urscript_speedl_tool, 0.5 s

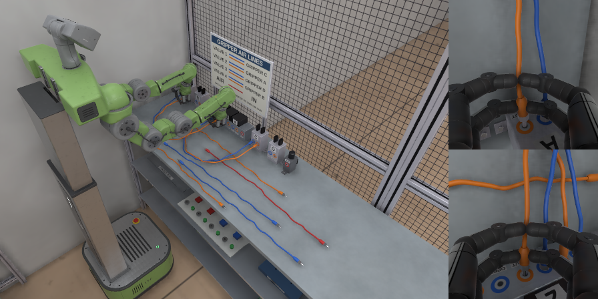R -55 1172 1484, -29 92 26, -60 -39 69, 0, tips 18 -3 132, 18 11 130, -18 13 130, -18 -11 130. L -260 1174 1717, -30 92 25, -55 -38 75, 0, tips 18 1 132, 18 -14 128, -18 -12 130, -18 10 129. Base. Camera 1217, 0 68 73, 100 -1 0

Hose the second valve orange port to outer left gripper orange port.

speedl(in_tool([-0.012, 0.000, -0.001, 0.00, 0.00, 0.00]), a=5) # right
rq_move(254) # right
set_thumb([0.000, 0.000, 0.000]) # right
set_index([0.000, 0.000, 0.000]) # right
set_middle([0.000, 0.000, 0.000]) # right
set_ring([0.000, 0.000, 0.000]) # right
speedl(in_tool([-0.012, 0.001, -0.001, 0.00, 0.00, 0.00]), a=5) # left
rq_move(255) # left
set_thumb([0.000, 0.000, 0.000]) # left
set_index([0.000, 0.000, 0.000]) # left
set_middle([0.000, 0.000, 0.000]) # left
set_ring([0.000, 0.000, 0.000]) # left
set_base([0.000, 0.000, 0.000])
